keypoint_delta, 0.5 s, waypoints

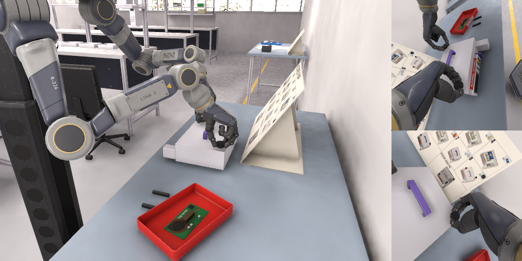R 77 360 702, 0 100 1, 98 0 20, 18, tips 15 31 124, 24 63 125, 6 64 125, -10 41 57, -21 41 52. L 16 360 905, 0 100 1, -29 -1 96, 18, tips 16 -31 124, 23 -63 125, 6 -64 125, -10 -41 57, -21 -41 51. Base. Camera 447, 0 42 91, 100 -1 0

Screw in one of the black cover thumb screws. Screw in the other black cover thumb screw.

R501500500523500524477500473t503524491i498489496m499484493r499501499l500500499 L501500500529500478473499519t502475490i499512496m500511495r499499500l500500500 B500500500
